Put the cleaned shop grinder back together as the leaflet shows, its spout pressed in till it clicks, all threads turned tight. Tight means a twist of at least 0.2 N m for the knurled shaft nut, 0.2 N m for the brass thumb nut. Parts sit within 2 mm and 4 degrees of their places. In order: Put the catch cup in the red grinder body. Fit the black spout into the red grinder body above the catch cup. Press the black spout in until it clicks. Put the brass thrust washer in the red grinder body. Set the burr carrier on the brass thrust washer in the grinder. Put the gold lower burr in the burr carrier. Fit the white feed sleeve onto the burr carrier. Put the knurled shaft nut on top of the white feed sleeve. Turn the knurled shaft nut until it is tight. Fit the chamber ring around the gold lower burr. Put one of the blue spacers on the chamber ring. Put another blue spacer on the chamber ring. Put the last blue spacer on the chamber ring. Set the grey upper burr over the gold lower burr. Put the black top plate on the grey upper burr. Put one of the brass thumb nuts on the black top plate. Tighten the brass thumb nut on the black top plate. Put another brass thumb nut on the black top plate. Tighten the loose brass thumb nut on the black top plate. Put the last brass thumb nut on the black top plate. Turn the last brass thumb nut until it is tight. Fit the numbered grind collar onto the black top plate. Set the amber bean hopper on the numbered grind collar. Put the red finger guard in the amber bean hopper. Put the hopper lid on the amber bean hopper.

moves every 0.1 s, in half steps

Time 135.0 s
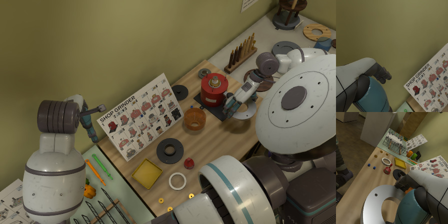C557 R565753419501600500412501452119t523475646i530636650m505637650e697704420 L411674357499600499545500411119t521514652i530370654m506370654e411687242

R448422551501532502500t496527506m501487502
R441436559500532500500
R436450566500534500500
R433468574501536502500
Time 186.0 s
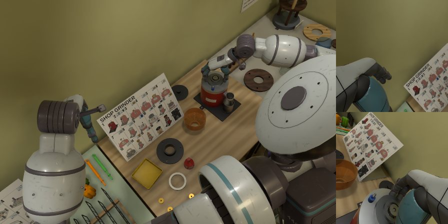C557 R540754465500600499402500522076t521509653i534605655m509605654e676709435 L411674357500600499545500411119t521514652i530370654m506370654e411687242

hold
hold
hold
R498498501
R499498503
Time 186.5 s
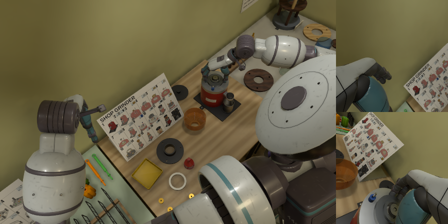C557 R540754465500600499402500522076t522509653i534605655m509605654e676709435 L411674357500600499545500411119t521514652i530370654m506370654e411687242

hold
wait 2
R500500500t501519499i499491500m500491499
Rt500499500i500499500m500499500
Ri500501500m500501500
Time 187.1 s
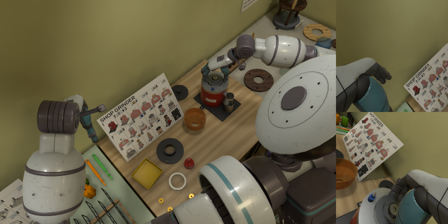C557 R540754465499600499402500522077t522508653i534605655m509605654e676710435 L411674357500600499545500411119t521514652i530370654m506370654e411687242

hold
Rt500501500i500501500m500502500
Ri500502500
Rt500496500i500505500m500505500
Rt500494500i500508500m500509500
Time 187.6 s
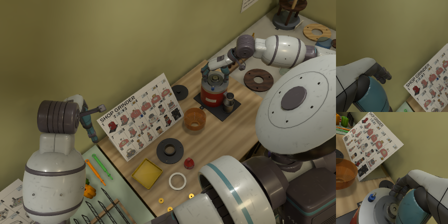C557 R540754465500600499402500522083t522505653i534608655m509608654e676709435 L411674357499600499545500411119t521514652i530370654m506370654e411687242

Ri499505500
Rt500499500m500504500
R500490500m500500501
R500474500t500502500m500499500e500484504
